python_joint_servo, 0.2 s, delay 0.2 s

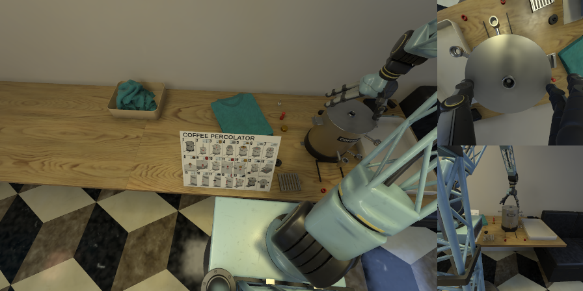R joints 43 28 15 105 -8 48 -96, 602 -325 297, 0 2 -100, 32 95 2, 152, tips 0 -89 177, 30 115 165, 0 88 179, -30 119 162. Torso joints 570. Base. Camera 7 209 925, 50 4 -86, 8 -100 0
arm.servo_j([0.754, 0.488, 0.264, 1.838, -0.140, 0.845, -1.669])
arm.gripper.move(0.152)
arm.move_thumb(0.000, -0.089, 0.177)
arm.move_index(0.030, 0.115, 0.165)
arm.move_middle(0.000, 0.088, 0.179)
arm.move_ring(-0.030, 0.119, 0.162)
torso.move(0.570)
base.move(0.000, 0.000, 0.000)

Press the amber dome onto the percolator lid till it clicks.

arm.servo_j([0.751, 0.494, 0.263, 1.829, -0.141, 0.849, -1.667])
arm.move_thumb(0.000, -0.090, 0.176)
arm.move_index(0.030, 0.125, 0.157)
arm.move_middle(0.000, 0.087, 0.178)
arm.move_ring(-0.030, 0.124, 0.156)
